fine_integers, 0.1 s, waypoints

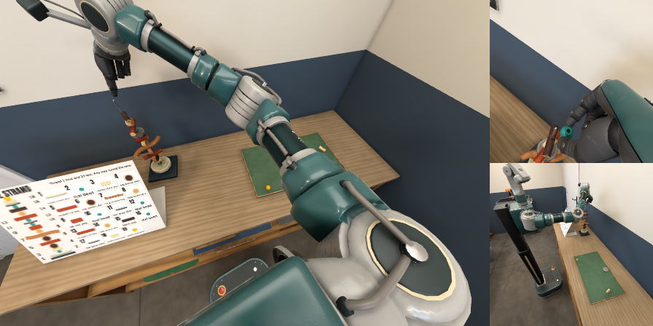R 692 96 426, -7 35 -93, 99 14 -2, 5, tips 15 32 125, 16 61 125, 7 43 70, -10 41 62, -21 40 57. Base. Head -28 55. Camera 119 -36 689, 51 -27 -82, -46 -89 0
69165,9596,42586,-18682,-21354,-3215,504,1477,3206,12485,1572,6073,12546,664,4347,7020,-980,4094,6232,-2137,3998,5677,0,0,0,-4815,9553

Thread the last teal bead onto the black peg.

69986,11420,41302,-18336,-21676,-3319,0,1559,3639,12387,1633,5623,12416,657,4343,7050,-988,4056,6250,-2086,3948,5721,20,58,-2,-4804,9551
